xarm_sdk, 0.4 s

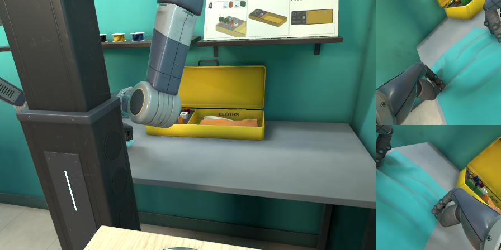R 242 142 13, 1 2 -100, 99 12 1, 0, tips 13 42 121, 24 43 123, 6 55 123, -10 43 56, -22 42 51. L 241 349 14, 0 -2 -100, -99 11 0, 0, tips 15 -45 122, 24 -46 124, 5 -54 123, -10 -43 56, -22 -42 51. Base. Camera -551 -370 480, 88 27 -39, 26 -96 -6
right.set_servo_cartesian([242.3, 141.8, 13.0, 179.6, -0.8, 96.6])
right.set_gripper_position(0)
right.move_thumb(12.8, 42.2, 121.1)
right.move_index(23.7, 42.6, 122.9)
right.move_middle(6.3, 54.9, 122.6)
right.move_ring(-9.9, 43.4, 55.7)
right.move_little(-21.9, 41.8, 50.7)
left.set_servo_cartesian([241.3, 349.0, 14.0, -179.7, -0.9, -96.5])
left.set_gripper_position(0)
left.move_thumb(14.7, -45.0, 121.6)
left.move_index(23.8, -45.9, 124.2)
left.move_middle(5.1, -53.9, 123.2)
left.move_ring(-10.1, -42.6, 55.8)
left.move_little(-21.7, -41.8, 50.5)
base.move(0.0, 0.0, 0.0)

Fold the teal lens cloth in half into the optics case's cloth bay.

right.set_servo_cartesian([242.6, 141.5, 20.8, 179.7, -0.7, 96.5])
right.move_thumb(16.8, 51.2, 118.1)
right.move_index(20.4, 38.2, 120.7)
right.move_middle(5.5, 51.9, 121.4)
right.move_ring(-10.0, 43.6, 55.6)
right.move_little(-21.4, 41.5, 50.9)
left.set_servo_cartesian([240.6, 349.8, 21.5, -179.9, -0.8, -96.4])
left.move_thumb(16.7, -55.0, 117.6)
left.move_index(20.1, -38.3, 121.0)
left.move_middle(5.2, -48.3, 120.9)
left.move_ring(-10.5, -42.2, 56.2)
left.move_little(-21.0, -41.0, 51.2)
base.move(0.0, 0.1, 0.0)
